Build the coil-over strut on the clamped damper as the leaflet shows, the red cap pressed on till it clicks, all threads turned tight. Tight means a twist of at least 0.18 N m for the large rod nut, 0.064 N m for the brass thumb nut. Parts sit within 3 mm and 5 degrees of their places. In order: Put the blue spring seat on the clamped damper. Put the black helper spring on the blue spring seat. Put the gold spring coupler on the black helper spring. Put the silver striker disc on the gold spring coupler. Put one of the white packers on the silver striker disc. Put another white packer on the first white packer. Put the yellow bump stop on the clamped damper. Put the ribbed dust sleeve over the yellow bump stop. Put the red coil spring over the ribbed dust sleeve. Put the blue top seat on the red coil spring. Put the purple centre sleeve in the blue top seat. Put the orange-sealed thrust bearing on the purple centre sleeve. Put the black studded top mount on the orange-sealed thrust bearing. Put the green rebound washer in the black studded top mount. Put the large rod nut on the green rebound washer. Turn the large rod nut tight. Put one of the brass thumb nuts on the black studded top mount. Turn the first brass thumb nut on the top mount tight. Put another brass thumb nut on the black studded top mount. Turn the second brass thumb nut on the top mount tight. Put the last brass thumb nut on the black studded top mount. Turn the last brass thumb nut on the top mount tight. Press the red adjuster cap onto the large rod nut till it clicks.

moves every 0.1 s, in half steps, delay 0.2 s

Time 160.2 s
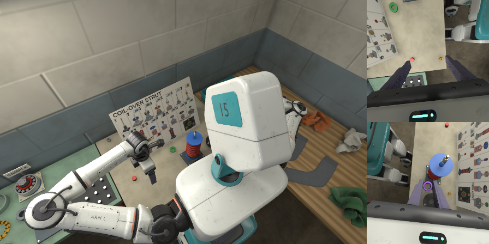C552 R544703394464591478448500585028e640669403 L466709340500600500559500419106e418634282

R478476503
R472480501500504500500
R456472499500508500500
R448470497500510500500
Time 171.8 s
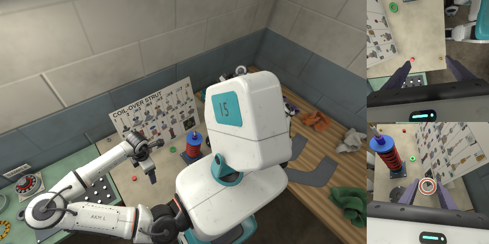C552 R543708448439576479467499594054e631676407 L465709340500600500559500419106e418634282

R483458399499476502500e512486496
R478462399498476499500
R476468407498478499500
R475474419497480501500
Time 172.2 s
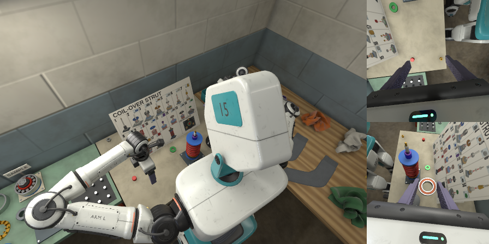C552 R540699426443576468450499587054e635674405 L465709340500600500559500419106e418634282

R479480440497484501500
R485488463499490502500
R485490469499490502500
R482488462500488500500
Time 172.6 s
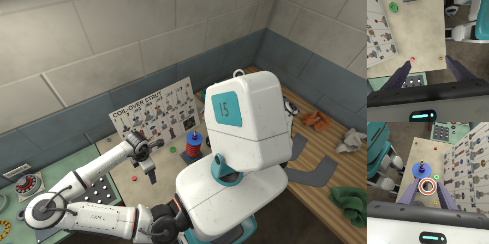C552 R536694410448576460439500579054e633673407 L465709340500600500559500419106e418634282

R477488456500488500500
R479490459500488500500
R485492471498490499500
hold
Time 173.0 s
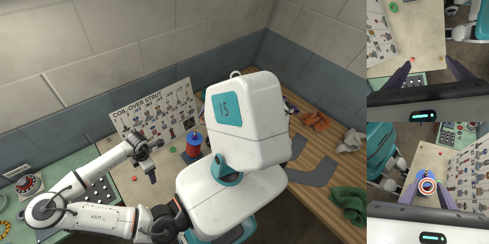C552 R531692402451576456433499574054e629674409 L465709340500600500559500419106e418634282

R498498499499500502500
hold
hold
R488500487
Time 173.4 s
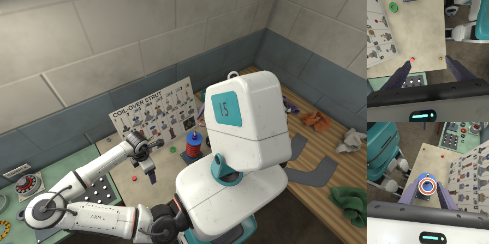C552 R530691400453575454430500572054e626674410 L465709340500600500559500419106e418634282

R473500474
R464500464
R461500461
R470510470
